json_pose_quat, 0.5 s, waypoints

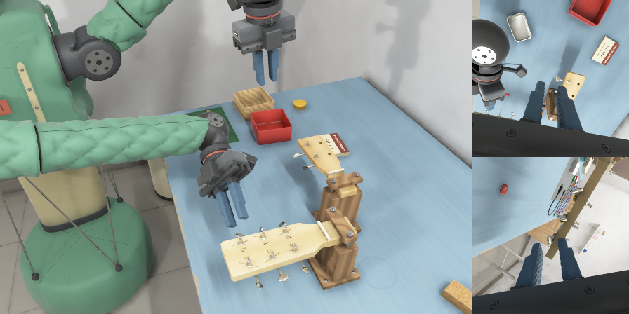R 770 370 117, 94 -15 -31, 34 59 74, 23. L 603 527 297, 1 8 -100, 6 100 8, 18. Camera 1218 174 675, -70 32 -64, 44 90 -3
{"right": {"position": [0.770, 0.370, 0.117], "rotation": [0.549, 0.403, 0.702, 0.209], "gripper": 0.023}, "left": {"position": [0.603, 0.527, 0.297], "rotation": [0.001, 0.030, 0.999, 0.040], "gripper": 0.018}}

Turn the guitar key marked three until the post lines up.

{"right": {"position": [0.772, 0.366, 0.115], "rotation": [0.537, 0.446, 0.674, 0.241]}, "left": {"position": [0.726, 0.483, 0.284], "rotation": [0.008, 0.050, 0.996, 0.067]}}
